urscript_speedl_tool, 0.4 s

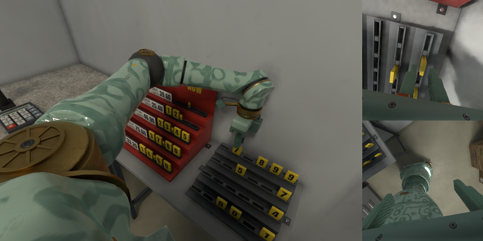R 285 124 -79, 0 100 0, 56 0 -83, 110. L 197 430 426, -1 100 0, 63 0 78, 22. Base. Head 56 38. Camera 550, 0 62 78, 100 0 0

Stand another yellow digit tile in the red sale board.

speedl(in_tool([0.000, 0.000, 0.000, 0.00, 0.00, 0.00]), a=5) # right
rq_move(0) # right
speedl(in_tool([-0.002, 0.001, 0.041, 0.00, 0.00, 0.00]), a=5) # left
rq_move(204) # left
set_base([0.000, 0.000, 0.000])
set_head([0.00, 0.00])
